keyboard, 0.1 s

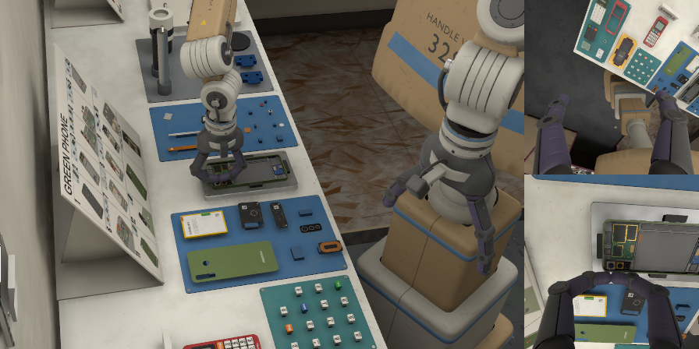R -25 1064 1081, 0 100 0, 97 0 25, 0, tips 0 -8 130, 0 5 131. L 259 679 619, 0 100 0, -69 0 72, 126, tips 0 75 146, 0 -74 147. Base. Camera 1096, 4 69 72, 100 -6 0

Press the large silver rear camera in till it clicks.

R> f3 w2
